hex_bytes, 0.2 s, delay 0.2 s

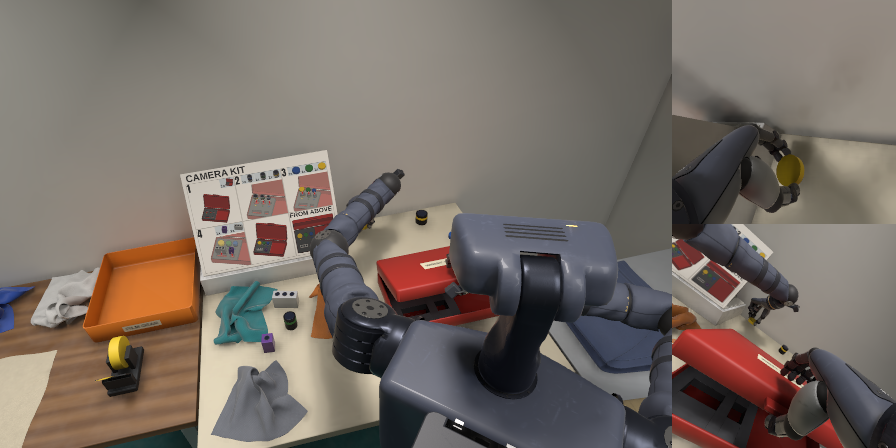R 248 822 743, -7 94 34, -19 -34 92, 60, tips 15 9 124, 21 84 125, 4 84 125, -13 85 121, -27 87 109. L 23 918 1093, -1 100 0, 82 1 -58, 39, tips 15 -19 124, 24 -73 125, 6 -73 125, -10 -42 57, -22 -41 52. Base. Camera 977, -4 64 76, 100 7 0

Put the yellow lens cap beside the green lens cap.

80080080080080080066580080080080080080080080080080080080080080080076790371C8117F0976BFA800800800800800800800800800800800800800800800800800800
